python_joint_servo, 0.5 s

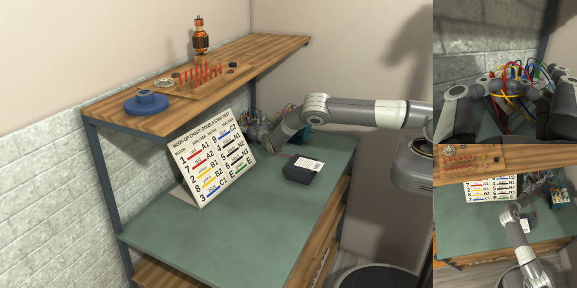R joints -14 84 -35 74 66 -58 112, 892 -244 118, 81 -58 0, -58 -81 -1, 2, tips 0 -15 158, 30 95 176, 0 11 161, -30 95 176. Torso joints 848. Base. Camera 160 1200 910, 47 -73 -49, -86 -51 -6
arm.servo_j([-0.249, 1.465, -0.605, 1.287, 1.157, -1.007, 1.949])
arm.gripper.move(0.002)
arm.move_thumb(0.000, -0.015, 0.158)
arm.move_index(0.030, 0.095, 0.176)
arm.move_middle(0.000, 0.011, 0.161)
arm.move_ring(-0.030, 0.095, 0.176)
torso.move(0.848)
base.move(0.000, 0.000, 0.000)

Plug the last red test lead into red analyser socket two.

arm.servo_j([-0.239, 1.489, -0.599, 1.259, 1.164, -1.009, 1.943])
arm.gripper.move(0.000)
arm.move_thumb(0.000, 0.002, 0.147)
arm.move_index(0.030, 0.094, 0.176)
arm.move_middle(0.000, -0.016, 0.141)
arm.move_ring(-0.030, 0.094, 0.176)
